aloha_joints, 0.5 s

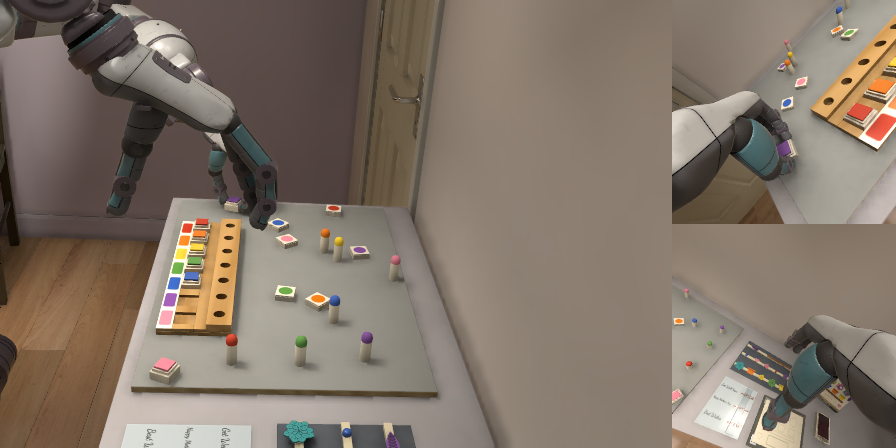R joints 42 94 14 108 90 -77 19, 616 -560 389, 0 0 -100, 100 0 0, 119, tips 21 -14 152, 30 130 154, 6 130 155. L joints 110 68 -95 128 49 -54 51, 632 220 39, 0 0 -100, -93 36 0, 28, tips 21 -33 153, 33 -81 154, 9 -81 154. Torso joints 385. Base. Camera 691 -1272 722, 10 89 -44, 99 -7 8
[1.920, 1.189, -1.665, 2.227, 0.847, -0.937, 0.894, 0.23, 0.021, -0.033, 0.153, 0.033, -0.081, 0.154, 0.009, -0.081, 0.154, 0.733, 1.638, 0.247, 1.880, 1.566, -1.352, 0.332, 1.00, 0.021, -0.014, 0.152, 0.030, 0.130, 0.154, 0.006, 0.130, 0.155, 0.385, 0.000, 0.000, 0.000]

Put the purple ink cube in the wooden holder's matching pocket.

[2.006, 1.056, -1.668, 2.244, 1.006, -0.926, 0.704, 0.11, 0.022, -0.046, 0.150, 0.033, -0.076, 0.153, 0.009, -0.076, 0.153, 0.733, 1.636, 0.246, 1.881, 1.564, -1.353, 0.332, 1.00, 0.021, -0.014, 0.152, 0.030, 0.130, 0.154, 0.006, 0.130, 0.155, 0.386, 0.000, 0.000, 0.000]
